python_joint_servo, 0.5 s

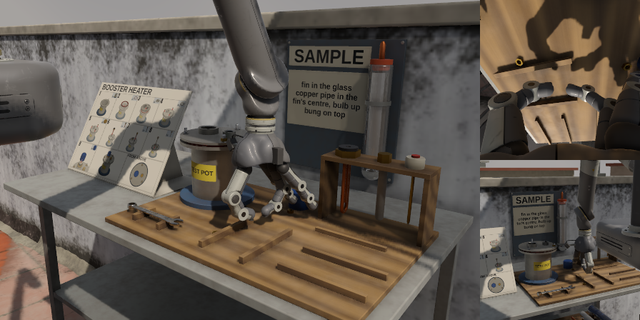R joints -9 54 -8 104 3 30 -5, 569 8 45, -5 -4 -100, 99 -14 -5, 20, tips 0 -23 158, 30 123 159, 0 21 160, -30 125 157. Torso joints 906. Base. Camera -30 -565 385, 67 70 -26, 72 -69 0
arm.servo_j([-0.149, 0.942, -0.139, 1.814, 0.054, 0.521, -0.094])
arm.gripper.move(0.020)
arm.move_thumb(0.000, -0.023, 0.158)
arm.move_index(0.030, 0.123, 0.159)
arm.move_middle(0.000, 0.021, 0.160)
arm.move_ring(-0.030, 0.125, 0.157)
torso.move(0.906)
base.move(0.000, 0.000, 0.000)

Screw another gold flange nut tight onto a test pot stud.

arm.servo_j([0.027, 0.908, 0.061, 1.782, -0.194, 0.472, -0.606])
arm.gripper.move(0.021)
arm.move_index(0.030, 0.125, 0.156)
arm.move_ring(-0.030, 0.124, 0.157)
